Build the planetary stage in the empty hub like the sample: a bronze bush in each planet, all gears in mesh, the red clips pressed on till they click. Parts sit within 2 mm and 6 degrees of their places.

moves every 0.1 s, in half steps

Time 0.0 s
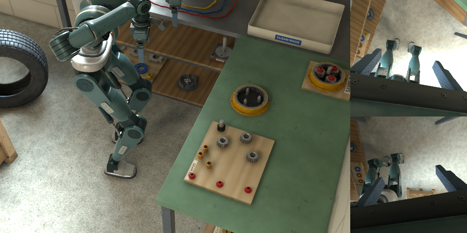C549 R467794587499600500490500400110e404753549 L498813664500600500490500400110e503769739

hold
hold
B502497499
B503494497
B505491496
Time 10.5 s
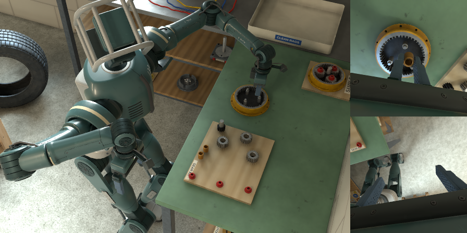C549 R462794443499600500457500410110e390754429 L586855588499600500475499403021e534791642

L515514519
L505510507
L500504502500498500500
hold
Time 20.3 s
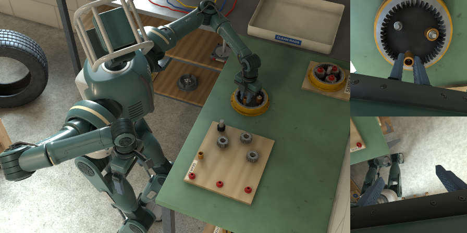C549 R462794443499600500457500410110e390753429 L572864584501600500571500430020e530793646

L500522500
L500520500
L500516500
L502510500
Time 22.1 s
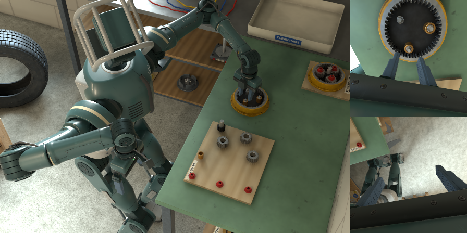C549 R462794443499600500457500410110e390753429 L570856581501600500573499432038e530791646

L447486428500484500500e530490471
L437496414500482500500e535494456
L432500409500480500500e541498447
L432500409500480500500e545496439
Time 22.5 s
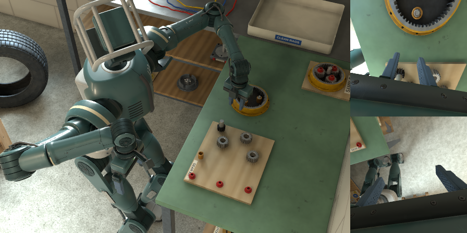C549 R462794443499600500457500410110e390753429 L558854564501600500581499441038e538790637

L432500409500480500500
L433500407498480500500
L432500409498480500500
L432500409500480502500
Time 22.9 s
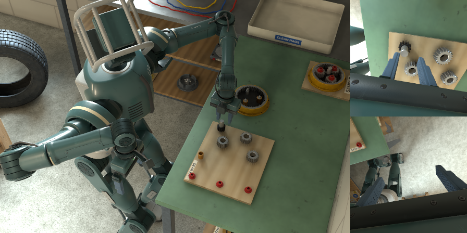C549 R462794443499600500457500410110e390754429 L543854545501600500588499453038e547790621

L432500409500480502500
L432500409498480500500
L434500412498480500500e518500389
L435502416500480500500
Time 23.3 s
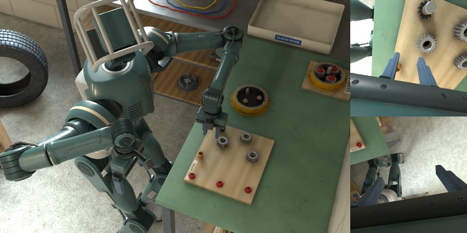C549 R462794443499600500457500410110e390753429 L529854527501600500594499466038e553791598

L447512428500484500500
L461524448498488500500
L479532471
L490534488
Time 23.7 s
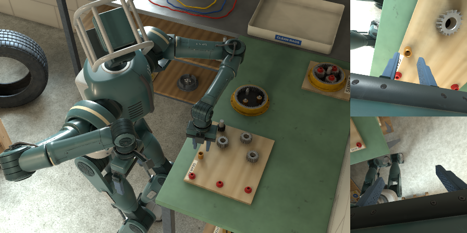C549 R462794443499600500457500410110e390753429 L520858515501600500597499475038e553794583

L498522498
hold
hold
L500500500
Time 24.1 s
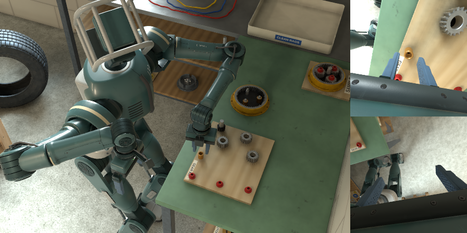C549 R462794443499600500457500410110e390753429 L520861515501600500597499475038e553795582

L500502500
L500514500502498500500
L500528500
L500534500
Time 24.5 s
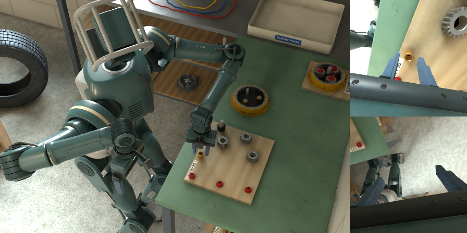C549 R462794443499600500457500410110e390753429 L520865515501600501597499476038e553797582

L500532500500500502500
L500520500
hold
L500500500
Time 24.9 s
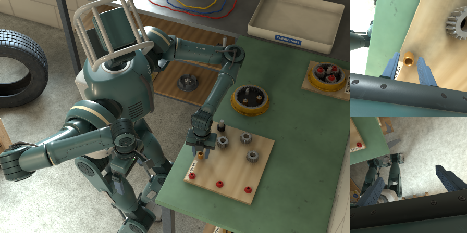C549 R462794443499600500457500410110e390753429 L520868515500600500597500476038e552799582

L500500500500500500472
hold
hold
hold
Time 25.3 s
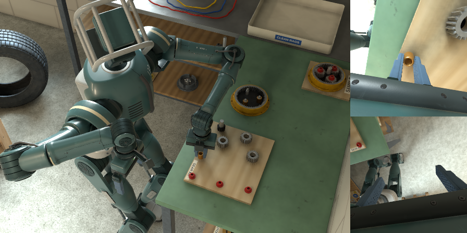C549 R462794443499600500457500410110e390753429 L520868515500600500597500476021e552799582

hold
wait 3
L500486500
L502466502
L508442512498498498500
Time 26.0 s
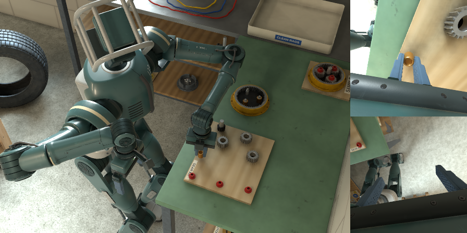C549 R462794443499600500457500410110e390753429 L520865515500600500597500476021e553798582

L516428523498496498500
L530434545500492500500
Re502500500 L542452565500488500500e502466584
L553476584500486500500
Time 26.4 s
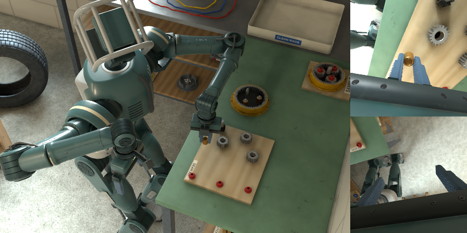C549 R462794443499600500457500410110e390754429 L526852523501600499598499481021e553790594

L560490591500484500500
L561498594502484500500
L563500594502484500500
L563502596500484500500
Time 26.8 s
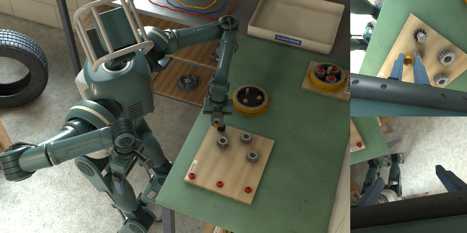C549 R462794443499600500457500410110e390754429 L539851543501600500600499492021e548790618

L563500596500484500500
L561500596500484498500e447496592
L561500594502484498500e448492579
L563500594502482500500
